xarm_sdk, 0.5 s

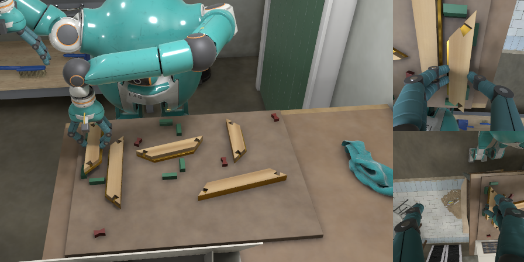R 291 -330 270, 0 0 -100, 0 100 0, 126, tips 0 -75 146, 12 74 147, -12 74 147. L 409 -158 64, 0 0 -100, 0 -100 0, 31, tips 0 24 145, 12 -24 146, -12 -24 147. Base. Camera 1339 38 950, -73 7 -68, 10 100 0
right.set_servo_cartesian([290.7, -329.9, 269.6, 180.0, 0.1, 180.0])
right.set_gripper_position(850)
right.move_thumb(0.0, -74.9, 145.6)
right.move_index(11.5, 73.6, 146.7)
right.move_middle(-11.5, 73.6, 146.7)
left.set_servo_cartesian([409.4, -157.8, 63.9, -179.8, 0.0, 0.2])
left.set_gripper_position(210)
left.move_thumb(0.0, 24.3, 145.1)
left.move_index(11.5, -23.8, 146.4)
left.move_middle(-11.5, -24.0, 146.6)
base.move(0.0, 0.0, 0.0)

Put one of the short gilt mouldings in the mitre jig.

right.set_servo_cartesian([290.7, -330.0, 269.6, 180.0, 0.1, 180.0])
left.set_servo_cartesian([409.8, -156.1, 44.5, -179.7, 0.6, 0.2])
left.set_gripper_position(111)
left.move_thumb(0.0, 13.2, 141.4)
left.move_index(11.5, -14.2, 144.1)
left.move_middle(-11.5, -14.5, 144.0)
base.move(0.0, 0.1, 0.0)
